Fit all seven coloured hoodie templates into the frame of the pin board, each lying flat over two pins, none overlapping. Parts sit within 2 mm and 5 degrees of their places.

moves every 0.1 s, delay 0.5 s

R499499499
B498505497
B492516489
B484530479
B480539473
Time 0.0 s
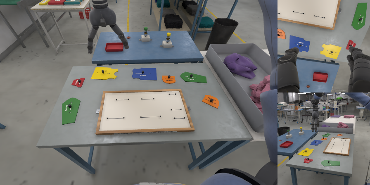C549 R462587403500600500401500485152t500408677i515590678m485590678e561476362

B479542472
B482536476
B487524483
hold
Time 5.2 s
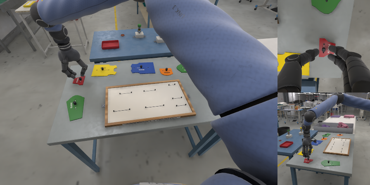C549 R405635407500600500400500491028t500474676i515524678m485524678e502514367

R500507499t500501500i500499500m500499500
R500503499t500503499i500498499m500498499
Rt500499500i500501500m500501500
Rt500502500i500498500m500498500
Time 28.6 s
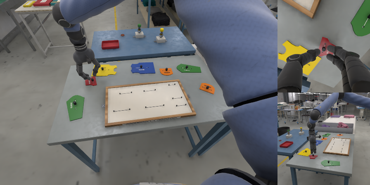C549 R425636406500600500417500444025t500475676i515523678m485523678e520504370

R501509501t500504499i500497499m500497499
R502513501t500499500i500500501m500500501
R501513500t500502500i500498500m500498500
R500510499t500501501
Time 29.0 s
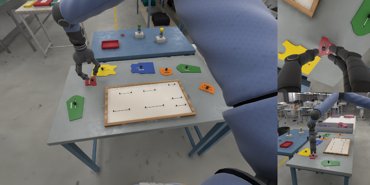C549 R425636406500600500417500444028t500474676i515524678m485524678e520504370

R499507499t500503501i500495500m500495500
Rt500504500
Rt500502500i500498500m500498500
R500499499t500505499i500497499m500496499
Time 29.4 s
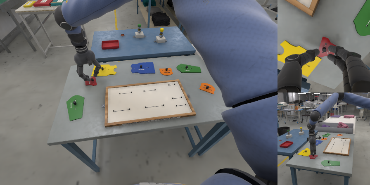C549 R426640407500600500417500444026t500475676i515524678m485523678e520508372

Rt500505500i500495500m500495500
hold
Rt500504500i500496500m500496500
Rt500504500i500495500m500495500
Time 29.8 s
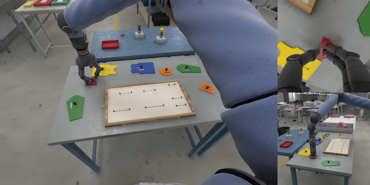C549 R426643407500600500417500444018t500479676i515519678m485519678e520509372

Rt500504500i500495500m500495500
Rt500504500i500495500m500495500
Rt500499500i500495500m500499500
Rt500502499i500498499m500498499
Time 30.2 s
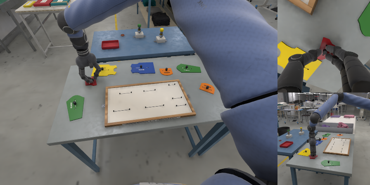C549 R426643407500600500417500444008t500484676i515515678m485514678e520509372

Rt500505498i500497498m500496498
hold
hold
R499494499
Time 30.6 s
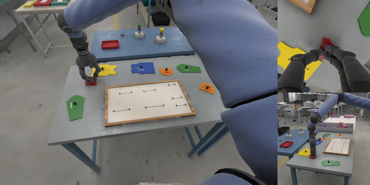C549 R426643407500600500417500444002t500486677i515511678m485511679e520509372

R499488499
R499481499
R501477498500499499500e499486495
R505475498500497499500i500497499e503482494
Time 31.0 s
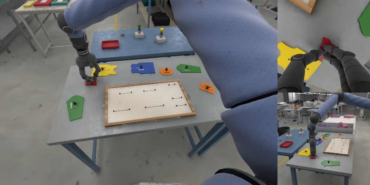C549 R426643407500600500417500444001t500487676i515510678m485510678e520509372

R511476498500494500500
R522482498500490500500t500505498
R533486497499486500500
R543492496499484500500
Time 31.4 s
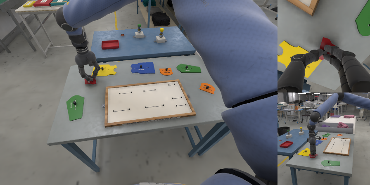C549 R426636407500600500417500444001t500487676i515510678m485510678e520505371

R550496495500484500500i500496498m500496498e540484500
R553499494500485499500t500505498e541485499
R552498494500485499500e542487498
R552499495499485499500e542489497
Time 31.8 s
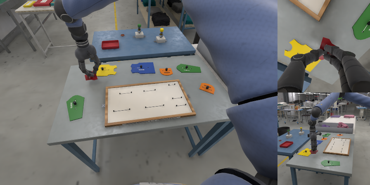C549 R435629406500600500426500433000t500488676i515510678m485510678e530496370

R552499495499484500500e544492496
R553499495499484500500e551504500
R552498495500485500500e552506500
R552499495500485499500e552508499
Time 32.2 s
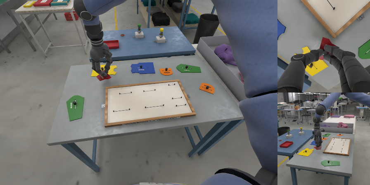C549 R454628404500600500441500419000t500488676i515510678m485509677e548489369

R552498494500485499500e552511497
R552499494500485499500e551509493
R552498495500485499500e554514492
R552498495500484499500
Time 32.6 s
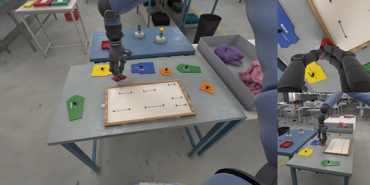C549 R477628403499600500462500407000t500488676i515510678m485509677e570487368

R553499495499484500500e553515488
R552498495499485500500e553518486
R552500494500485499500
R551499494500485499500e548515481
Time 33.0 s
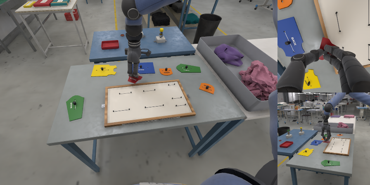C549 R500628401499600500484500401000t500488676i515510678m485509677e593491365

R550498495500485499500e548520481
R545503495500484499500
R536507496500485499500
R525510498500488499500
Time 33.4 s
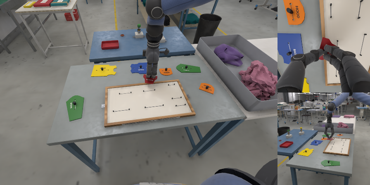C549 R525628398499600500510500401000t500488676i515510678m485509677e616497358

R516513498500492500500
R507512498500496500500
R502508499
R499503499
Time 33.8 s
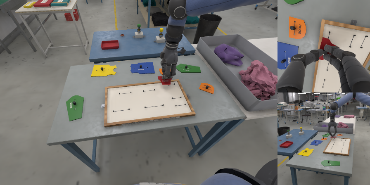C549 R545630397499600500533500406000t500488676i515510678m485509677e633503350

hold
hold
hold
R499499499
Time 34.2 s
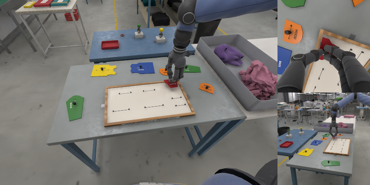C549 R549635397499600499540500408000t500488676i515510678m485509677e637506349

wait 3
R499499499
R500501499500502499500
R501502499499504498500
R501502499499504498500
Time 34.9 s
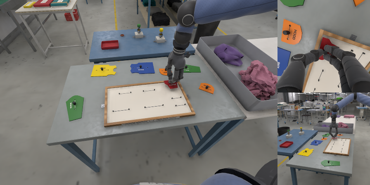C549 R549636397499600499540500408000t500488676i515510678m485509677e637507349

R501502499
R500503499500501500500
R499504499e500502501
R499504499
R499503499
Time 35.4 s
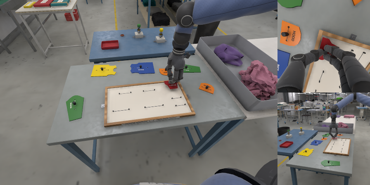C549 R550637397501600498536498407000t500488676i515510678m485509677e635507350

R499503499
R499502499
hold
hold
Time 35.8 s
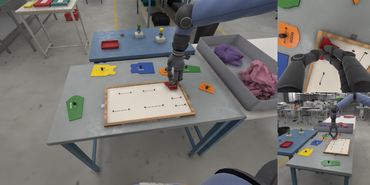C549 R550639397501600498535498406000t500488676i515510678m485509677e635507351

Ri500496499m500497499
Rt500502499i500499500m500499500
Rt500497500i500504500m500504500
Rt500494500i500507500m500508500
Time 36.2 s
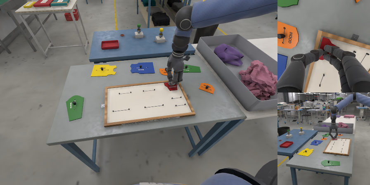C549 R550640397501600498535498406000t500487676i515510678m485510678e635508351

Rt500494501i500507501m500508501
Ri500506501m500507501
Rm500503501
Ri500501500m500501500
Rm500499500
Ri500499500
hold
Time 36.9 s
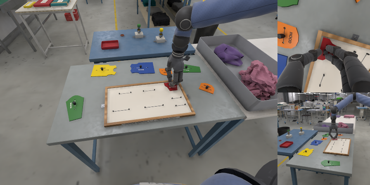C549 R550641397501600498535498406013t500482677i515517678m485517678e635508351

R499498499t500496500i500503500m500504500
R499494499t500493500i500507500m500507500
R499489499
R499484499
R500481499
R500482503500502500500
R499486509500504500500
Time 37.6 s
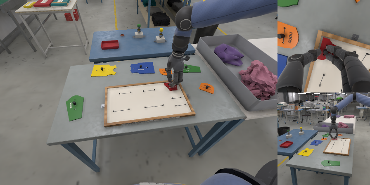C549 R550640397501600498535498406018t500479677i515519678m485519678e635508351

R497492519500505500500e491497505
R496497527501506499500
R496498535501507499500
R497498540501508500500
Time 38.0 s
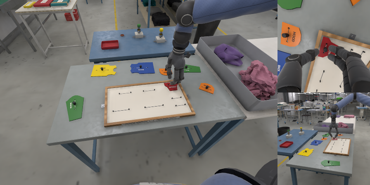C549 R550633397501600498534498406028t500474677i515525678m485524678e636505349

R496499543501508501500e481505515
R496499543501508500500
R496500538502508500500
R497504530502507500500
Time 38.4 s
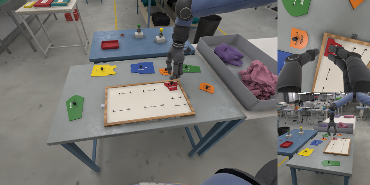C549 R549631406501600499527498404028t500474677i515525678m485524678e630504353

R498506521502506500500
R499507513501504500500
R499506505501502500500
R499504501
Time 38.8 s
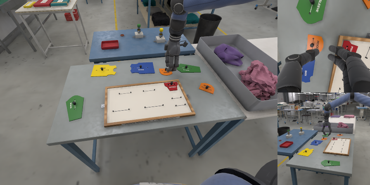C549 R548632425501600498515498401028t500474677i515525678m485524678e622506359

hold
hold
hold
R499504498t500503499i500498499m500498499
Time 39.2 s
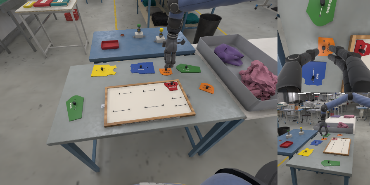C549 R548635434500600499508499400028t500474677i515525678m485524678e619509361

R499509498t500506498i500496499m500496499
R499513499t500502500i500499500m500499500
R499513499t500503500i500498500m500498500
R499511499i500498501m500498501
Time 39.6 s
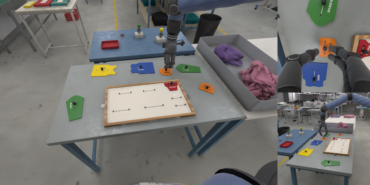C549 R548636434500600500508500400028t500474677i515525678m485524678e619510362

R499507499t500501500i500499500m500499500
Rt500504499i500496499m500497499e502510502
Rt500501500i500499500m500499500
R500499499t500503499i500497499m500497499
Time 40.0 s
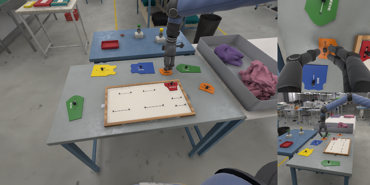C549 R548642433500600500508500400021t500479676i515522678m485522678e619513363

Rt500501501i500498501m500498501
Rt500503501i500496501m500496501
Rt500503501i500496501
Rt500505500i500494500m500495500
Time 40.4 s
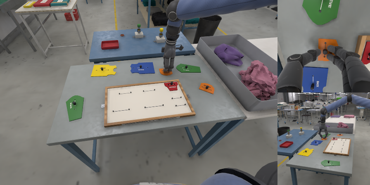C549 R548644434500600500508500400016t500481676i515520678m485520677e619515363

Rt500505500i500494500m500494500
Rt500505500i500494500m500494500
Rt500501500i500494500m500494500
Rt500502499i500497499m500498499
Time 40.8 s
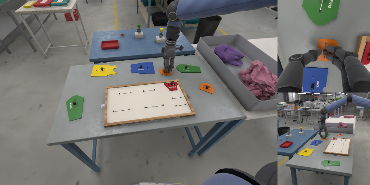C549 R548644434500600500508500400010t500484677i515516679m485516678e619515363

Rt500505498i500496498m500496498
Rt500507497i500495497m500496497
Rt500507497
Rt500507497i500495498m500495498
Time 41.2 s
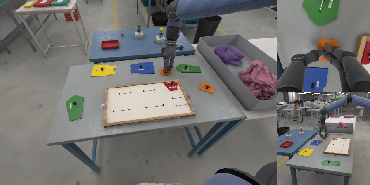C549 R548644434500600500508500400002t500487677i515511679m485512679e619515363

Ri500495498
hold
hold
R499493499
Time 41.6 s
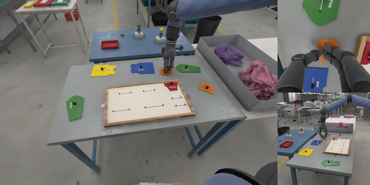C549 R548644434500600500508500400000t500488677i515510678m485511678e619515363

R499487499
R499481499
R500477497
R500475493
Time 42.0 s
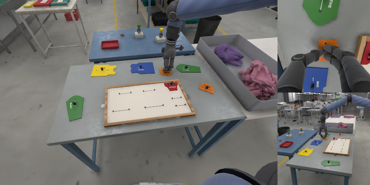C549 R548644434500600500508500400000t500488676i515510678m485510678e619515363

R501477487e507489492
R502481477e513490489
R503486467500499500500e519493486
R504492458e524498484
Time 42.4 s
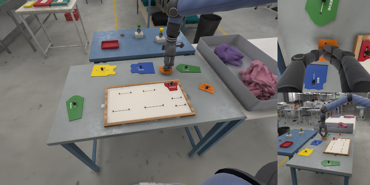C549 R548636433500600500508500400000t500488676i515510678m485511678e620512362

R506497451e527500482
R506499448499499500500
R505499447
R505499447499499500500
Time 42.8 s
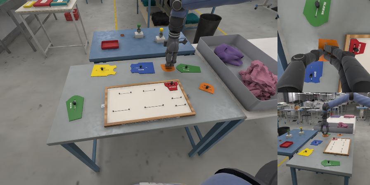C549 R549629424500600501508501400000t500488676i515510678m485511678e626507356

R505499447e525503481
R505499447499499500500e522502482
R505498447e521503482
R506498447499499500500e520506482
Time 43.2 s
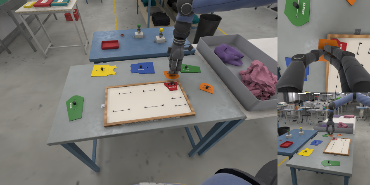C549 R551629403500600501509501400000t500488676i515510678m485511678e638507349

R506500448499499500500e520506482
R504503455499499500500e516506486
R503507463e512508491
R502511473
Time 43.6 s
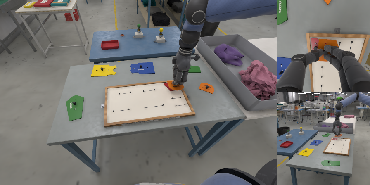C549 R554629378500600502511502401000t500488676i515510678m485511678e648508341

R501514483499499500500
R500512491
R499508497
R499504499
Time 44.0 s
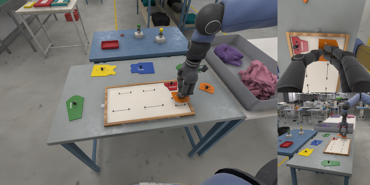C549 R556631361500600501512501401000t500488676i515510678m485511678e654510335

hold
hold
hold
hold
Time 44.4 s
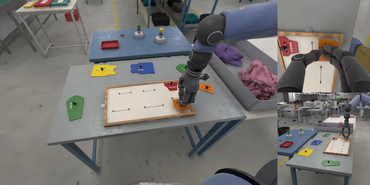C549 R557636357500600501513501401000t500488676i515510678m485511678e655513336

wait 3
R499499499500500499500
R499500499499499498500
R498501500499499498500
R497501500499499498500
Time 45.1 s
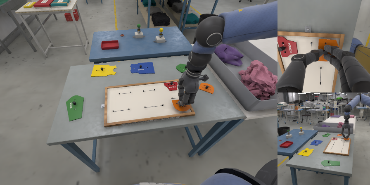C549 R557637358500600501513501401000t500488676i515510678m485511678e655514336

R498502499499499498500
R499503499
R499504499
R499504499
R499504499
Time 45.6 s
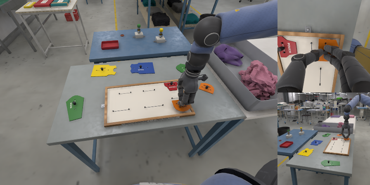C549 R556638358502600499514499401000t500488676i515510678m485511678e652513338

R499503499
R499502499
hold
hold
